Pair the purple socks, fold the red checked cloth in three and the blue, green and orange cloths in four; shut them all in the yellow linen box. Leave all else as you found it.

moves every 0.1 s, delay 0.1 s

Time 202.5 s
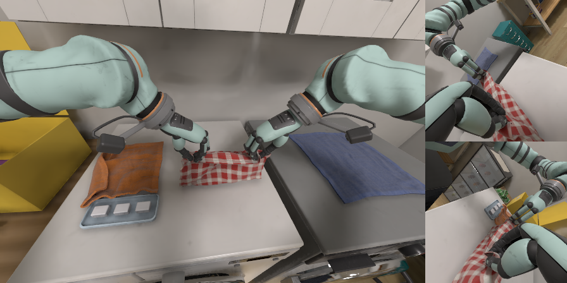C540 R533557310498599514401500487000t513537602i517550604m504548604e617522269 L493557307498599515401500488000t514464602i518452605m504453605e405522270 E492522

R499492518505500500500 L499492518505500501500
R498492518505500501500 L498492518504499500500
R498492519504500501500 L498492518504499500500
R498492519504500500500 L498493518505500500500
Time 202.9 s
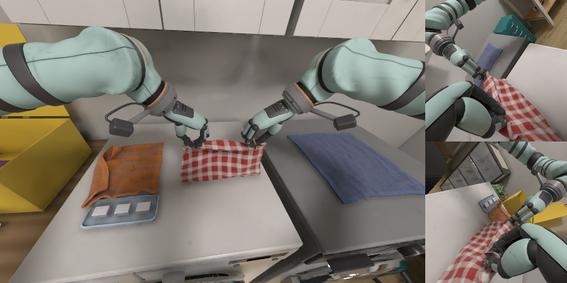C539 R532555320497598521401500487000t513537602i517550604m504548604e614523273 L493555317497598521401500487000t514464602i518452605m504453605e407522272 E492522

R498496519505500500500 L498496519505500501500
R498499520505501501500 L498499520505500501500
R498500520505500501500 L498500521505500500500
R498501520505500500500 L498501521505500500500
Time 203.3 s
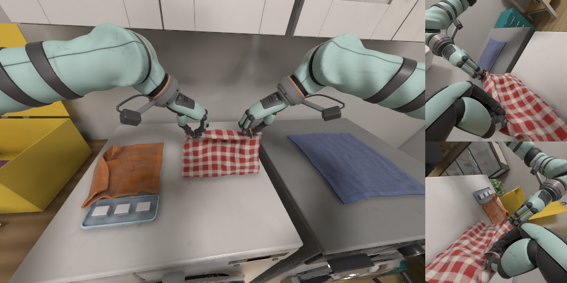C539 R531554329496596527401500487000t513537602i517550604m504548604e611524277 L492554326496596528401500487000t514464602i518452605m504453605e410523274 E492522

R498501520505500500500 L498501520505500501500
R498500521506500501500 L498501520505500501500
R498500520506500501500 L498501520505500501500
R498501520505500500500 L498500520505500500500
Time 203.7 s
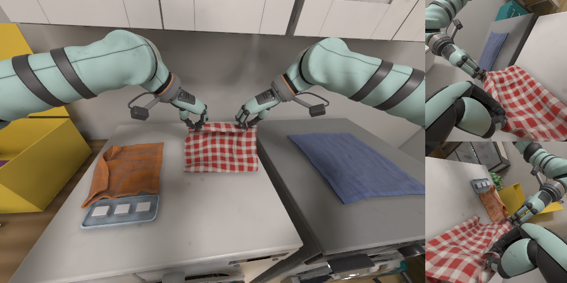C539 R531555339495594534401500487000t513537602i517550604m504548604e608526280 L492555336495594534401500488000t514464602i518453605m504453605e413526276 E492522

R498501520505500500500e489502509 L498500520505500500500
R498502520505501501500 L497502520505500501500
R498504518504501501500 L498505518505500501500
R499508516504500500500 L499508516504499500500e507508505
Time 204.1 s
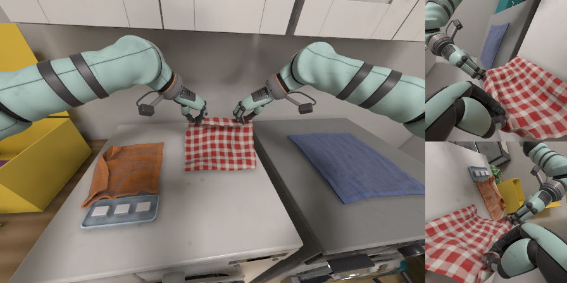C539 R530556349495592540401500487000t513537602i517550604m504548604e605527284 L491556346495591540401499488000t514464602i518452605m504453605e417528279 E492522

R498509515504500500500 L499509514504499500500e507507505
R499510514504500501500 L498509514504500500500
R498509514504500501500 L498509515504500500500
R498510515504500500500 L498510515504500501500
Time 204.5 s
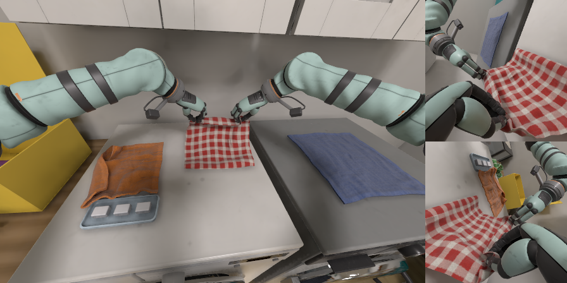C540 R530561356494589545401500487000t513537602i517550604m504548604e602530287 L490561353494589545401500487000t514464602i518453605m504453605e419531280 E492522

R498509515504500500500 L498510515504500501500
R499510514504500500500 L499511514503500500500
R499511511503500500500 L499511511503500500500
R499512508 L499512507
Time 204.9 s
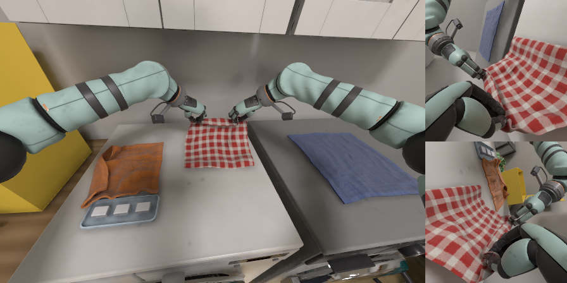C540 R529566363494587549401500487000t513537602i517550604m504548604e599534289 L490566360494587549401500487000t514464602i518453605m504453605e422536282 E492522

R499513506502500500500 L499513506502500500500
R499513506503500500500 L499513506502500500500
R499513506 L499513506502500500500
R500512506502500500500e494508505 L499512506502500500500
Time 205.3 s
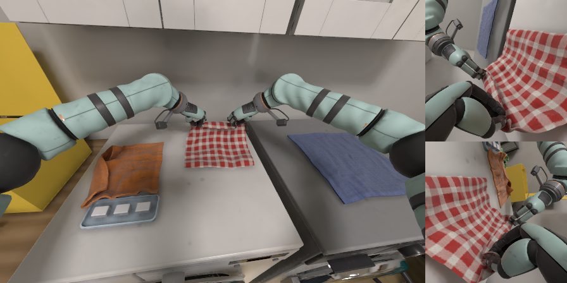C540 R529573367494585552401501487000t513537602i517550604m504548604e598538291 L490573364493585552401500488000t514464602i518453605m504453605e424540283 E492522

R500507503e495505504 L499507503
Re496503503
R499498498
hold
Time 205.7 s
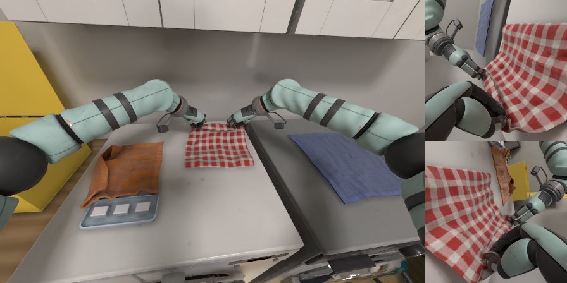C540 R529576368493585553401500487000t513537602i517550604m504548604e597540291 L490575365494585553401500488000t514464602i518453605m504453605e425543284 E492522

hold
hold
R500488490498500500500 L500489490498500500500
R500478481496501500500 L500478481496499500500
R501474477495501500500 L500474477495499500500e495481496
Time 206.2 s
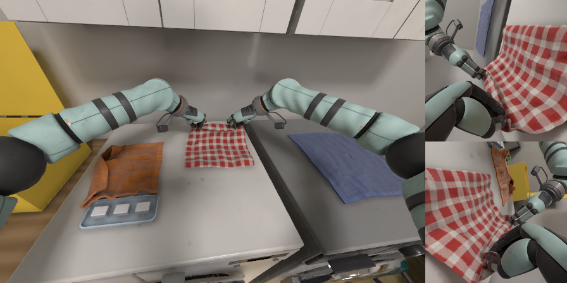C540 R529574367493585551401500487000t513537602i517550604m504548604e598539290 L490574364494585552401500488000t514464602i518453605m504453605e424542283 E492522

R501475477495500500500 L501476476495500499500
R501480475495500499500 L501480475495500499500
R501484474494500499500 L501484474494500499500
R501485472493500499500 L501485473493500499500
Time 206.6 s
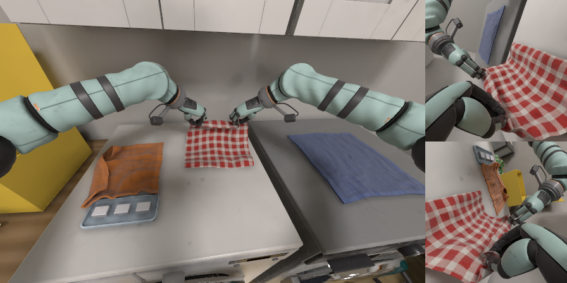C539 R530565357494589546401500488000t513537602i517550604m504548604e602533288 L490565354494589545401500487000t514464602i518453605m504453605e420534281 E492522

R501485471493500499500e506487492 L501485471493500499500
R501484471494500499500 L501484471494501499500
R501485471494499500500 L501486471494501499500
R501491473494499500500 L501491472494500499500
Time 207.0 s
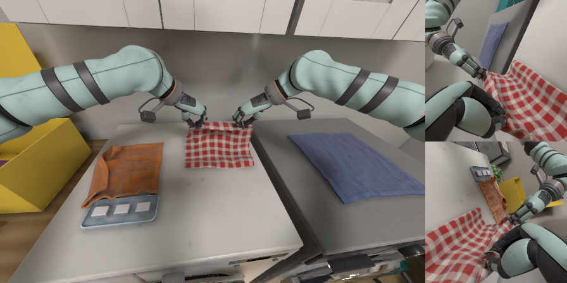C539 R530559345496593537401500488000t513537602i517550604m504548604e606527283 L491559342495593537401500487000t514464602i518453605m504453605e415529278 E492522

R501496475495500499500 L501496474495500500500
R501498475495500499500 L501499475495500500500
R501498474495500499500 L501498474495500499500e493493494
R501498474495500499500 L501498474495500499500e493494494
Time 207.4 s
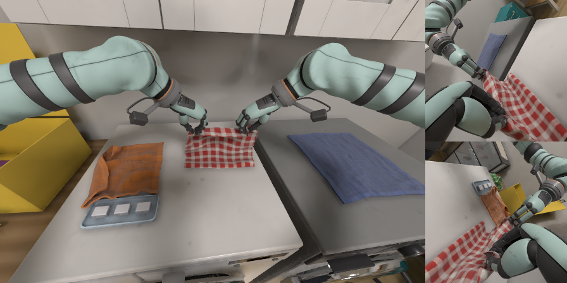C539 R531557333496595530401500488000t513537602i517550604m504548604e610525279 L492557330496595530401499487000t514464602i517453605m504453605e411526275 E492522

R501498474495500500500 L501498474495500499500
R501498474495500500500 L501498474495500500500
R501500474495500499500 L501499475495500500500
R501503475495499499500 L501503475495500499500
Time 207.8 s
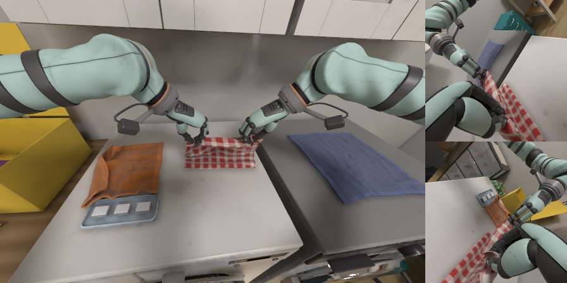C539 R532557322497597523401499488000t513537602i517550604m504548604e614524274 L493557319497597523401500487000t514464602i517453605m504453605e408523272 E492522

R501506476495499499500 L501506475495500499500
R501507476495500499500 L501508475495500499500
R501507475495500500500e506499492 L501508475495500499500
R501507475495500500500e505498492 L502508475496501500500
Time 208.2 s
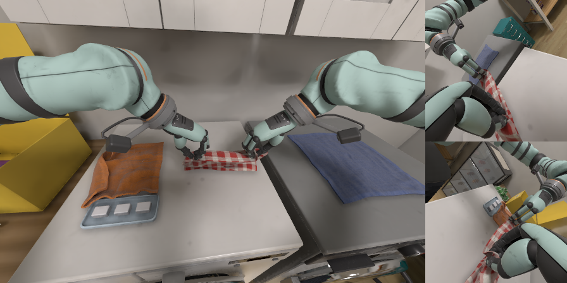C539 R532559311498599516401500488000t513537602i517550604m504548604e617524271 L493560308498599516401500487000t514464602i518453605m504453605e405523270 E492522

R501507476496500499500 L502507476496500500500
R501509480497500499500 L501508481496500499500
R501509485498500500500 L500509486
R500510488498500500500 L500510488499500500500
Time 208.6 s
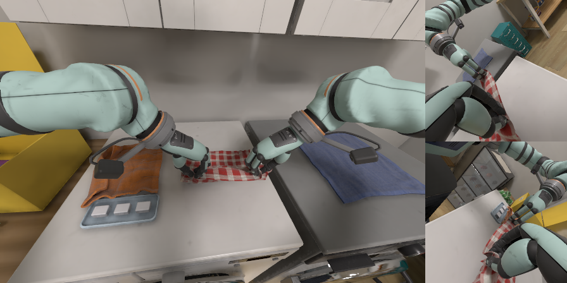C539 R533563301499599510401500488000t513537602i517550604m504548604e620524267 L494563298498599510401500487000t514464602i517453605m504453605e403523269 E492522

R500509489 L500509489499500500500
R500504493 L500505493
R500500497
hold
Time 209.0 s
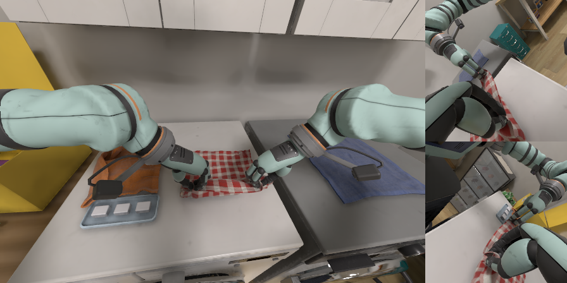C540 R533567297499600509401500488000t513537602i517550604m504548604e621524265 L494568294499600509401500487000t514464602i517453605m504453605e402524269 E492522

hold
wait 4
R499498500 L500498500
R499496507501499500500 L499496507501500500500
R498493515502499500500 L498493515502500500500e503499502
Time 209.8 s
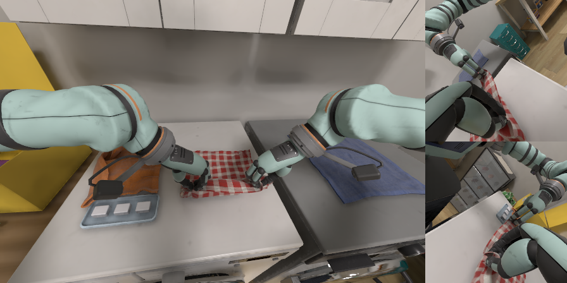C539 R533567298499600509401500488000t513537602i517550604m504548604e621525265 L494568295499600509401500487000t514464602i517453605m504453605e402524269 E492522

R498492519503500500500 L498492519503500500500
R498492519504500500500 L498492519504500501500
R498492519504500500500 L498492518504501501500
R499492519503500500500 L497492518503500500500
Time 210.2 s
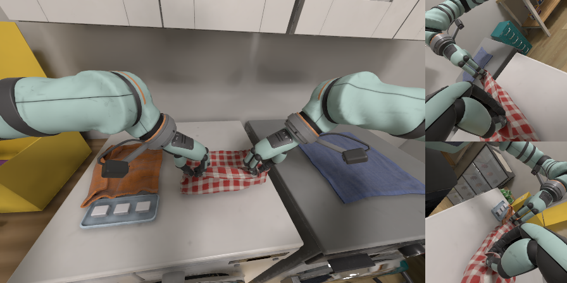C540 R533565306498599512401500487000t513537602i517550604m504548604e619524268 L494565303498599512401500487000t514464602i517453605m504453605e403524270 E492522

R499494518503500501500 L497494519503500500500
R498496518504500501500 L498496518504500501500
R498497518504500500500 L499497518504500500500
R498497518504500500500 L499497518504500500500
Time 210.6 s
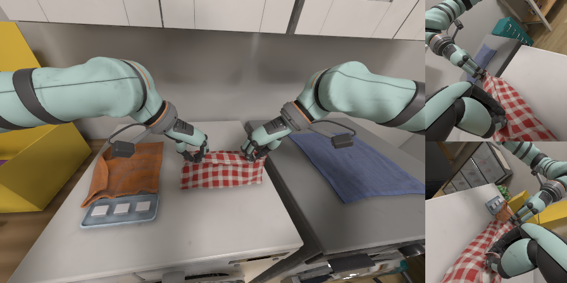C540 R532563315497599517401500487000t513537602i517550604m504548604e616525272 L493563311497599517401499488000t514464602i517453605m504453605e405525271 E492522

R498497518504500500500e492500509 L498497518504500501500
R499497518504500500500e493498507 L498497518504500501500
R499497517504500501500e493501508 L499497517504500500500
R498498517504500501500 L499498517504500500500
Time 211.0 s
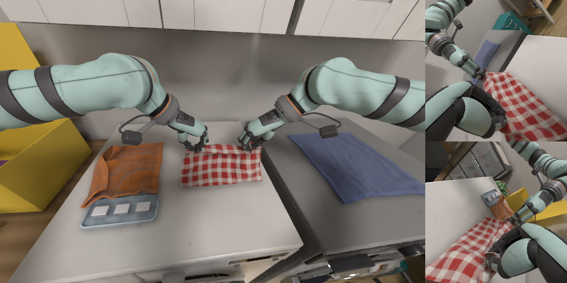C539 R532562323497598522401500487000t513537602i517550604m504548604e613525275 L492562320497597522401499488000t514464602i518453605m504453605e408526274 E492522

R498501518504500500500 L498501518504499500500
R498505518504501500500 L498506518504499500500
R498507518505501501500 L498507518504500501500
R499507518505500501500 L498507518505500501500
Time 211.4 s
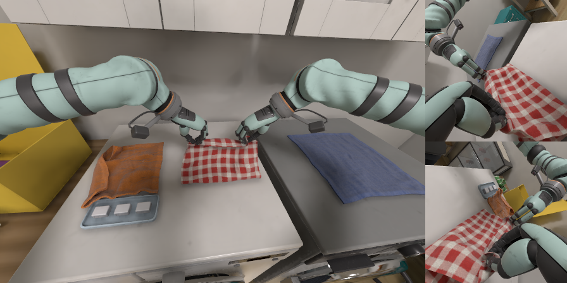C539 R531564332497596527401500487000t513537602i517550604m504548604e611527279 L492564329496596527401500487000t514464602i517453605m504453605e410529276 E492522

R499507517504500500500 L499507517505500500500
R498507517504500500500 L499507517504500500500
R498506518505500501500 L498507518504500501500
R498507517505500501500 L498507517505500501500
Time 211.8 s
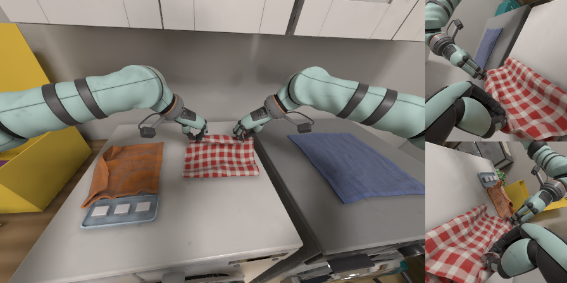C539 R531568341496594533401500487000t513537602i517550604m504548604e608530282 L492568338496594533401500487000t514464602i517453605m504453605e413533278 E492522

R499509515504500500500 L499509515504500500500
R499511512503500500500 L499511512503500500500
R499511511503500500500 L498511511503500500500
R498511511 L499511511503500500500e506508504
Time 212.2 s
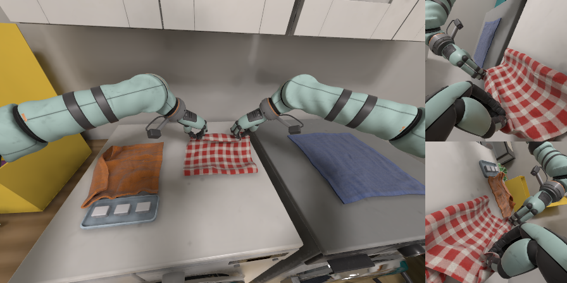C539 R530572348495592538401500487000t513537602i517550604m504548604e606534285 L491572345495592538401500488000t514464602i517453605m504453605e415537280 E492522

R498512511502500500500e492506507 L499511512
R499511511503500500500 L498510510502500500500
R499505506 L499506505502500500500
hold
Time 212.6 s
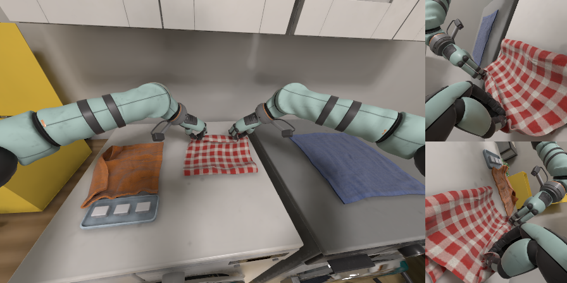C540 R530578354495591541401500487000t513537602i517550604m504548604e604536287 L491578351495591541401500488000t514464602i517453605m504453605e417540281 E492522

hold
hold
hold
hold
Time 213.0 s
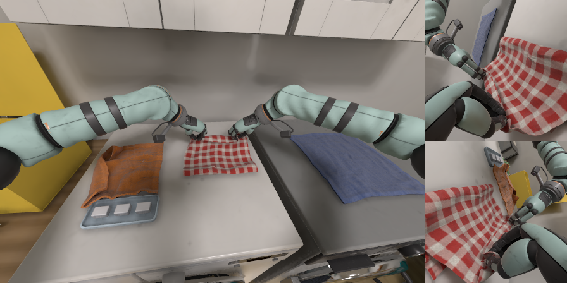C539 R530578354495591542401500487000t513537602i517550604m504548604e604537287 L491578351495591542401500488000t514464602i517453605m504453605e417541281 E492522

R500496495498500500500 L499496496498500500500
R500494492496501500500 L499494492497500500500
R501493490496501500500 L499493491496499500500
R501494490496500500500 L499494491496499499500
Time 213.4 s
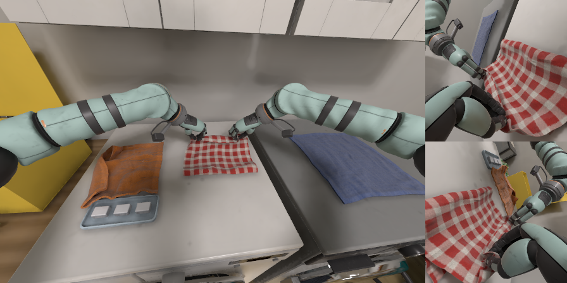C539 R530577352495592538401500488000t513537602i517550604m504548604e604536287 L491577349495592539401500487000t514464602i517453605m504453605e417540281 E492522

R501496489495500499500 L500496489495500499500
R501498487495500499500 L500498487495500500500
R500499486495500499500 L501499487495500499500
R501499486495500499500 L501499486495500499500
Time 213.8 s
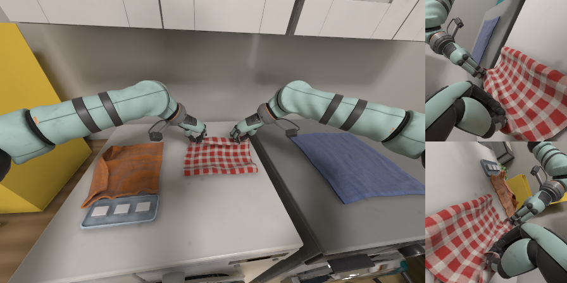C539 R531577347496595531401499488000t513537602i517550604m504548604e605535286 L491577345495595532401500487000t514464602i518453605m504453605e416538281 E492522

R501499487494500499500 L501499486494500499500
R501499487494500499500 L501499486494500499500
R501501487495500500500 L500502487495500499500
R500503486495500500500 L500504487495500500500
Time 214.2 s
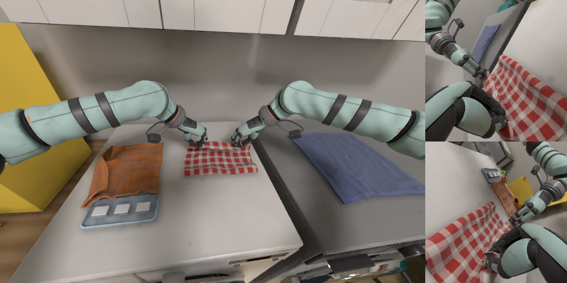C539 R531577342497597524401500488000t513537602i517550604m504548604e606534285 L492577339497597524401500487000t514464602i518452605m504453605e415538280 E492522

R501505486495500499500 L501504486494500500500
R501505486495500499500 L501504486495500499500
R501505486494500499500 L501505486495500499500
R500504487494500499500 L500505487494500499500
